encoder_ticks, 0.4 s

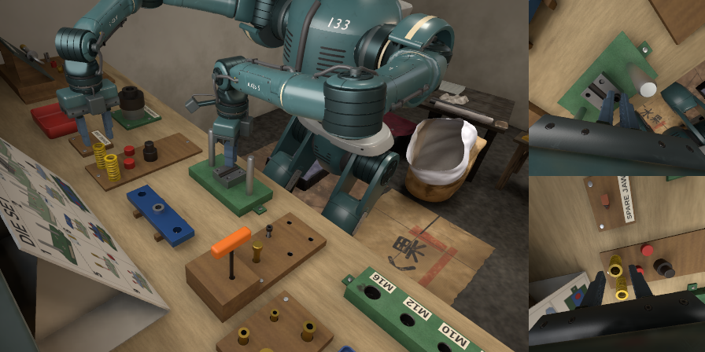R joints 101 37 -110 78 -78 79 -53, 551 -234 89, 0 0 -100, -100 -1 0, 42. L joints 95 13 -102 111 91 -79 -139, 339 -13 62, 0 0 -100, -83 -55 0, 11. Torso joints 352. Base. Camera 796 547 573, -57 -55 -61, -74 67 7
3200,2468,792,2931,1160,2943,1449,42,3130,2197,890,3308,3084,1154,462,11,352,0,0,2048

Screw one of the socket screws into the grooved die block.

3200,2468,792,2931,1160,2943,1449,42,3139,2198,880,3308,3092,1166,1082,21,352,0,0,2048
